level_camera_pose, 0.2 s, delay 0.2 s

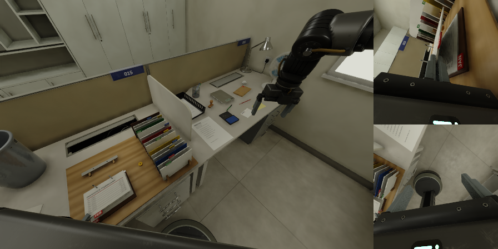R 347 348 400, 0 100 0, 99 0 -12, 110. L -456 711 86, 37 7 93, 11 99 -12, 3. Base. Camera 776, 0 72 69, 100 0 0
R587587350500600500599500488110 L386678272537507593511599488003 B500500500

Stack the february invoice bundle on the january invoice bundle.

L386678272537511592513598483000
